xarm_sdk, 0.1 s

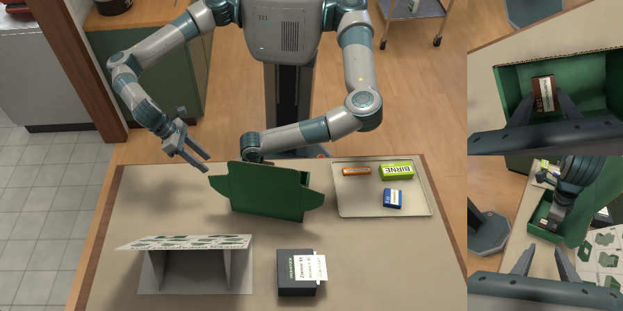R 635 -148 174, -2 58 -82, 96 23 14, 51. L 625 21 30, 0 1 -100, -3 100 1, 57. Base. Camera 1316 251 1138, -58 -25 -77, -28 96 -10
right.set_servo_cartesian([634.7, -147.8, 174.2, 170.3, -34.2, 109.1])
right.set_gripper_position(336)
left.set_servo_cartesian([624.9, 20.8, 30.5, 179.7, 0.1, -178.6])
left.set_gripper_position(380)
base.move(0.0, 0.0, 0.0)

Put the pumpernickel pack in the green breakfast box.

right.set_servo_cartesian([635.0, -147.7, 174.0, 170.3, -34.1, 109.0])
left.set_servo_cartesian([624.5, 21.5, 28.5, 179.8, -0.4, -178.6])
left.set_gripper_position(513)
base.move(0.1, -0.1, 0.0)
